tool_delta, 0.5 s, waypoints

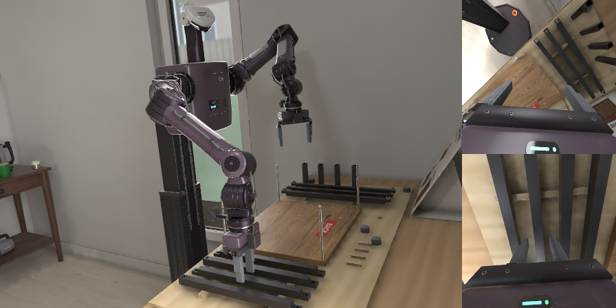R -11 506 913, 0 100 0, 52 0 86, 43. L 226 292 1509, 0 100 0, 97 0 24, 110. Base. Camera 564, -2 21 98, 100 9 0

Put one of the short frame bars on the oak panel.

R500500519500500500500 B500500500
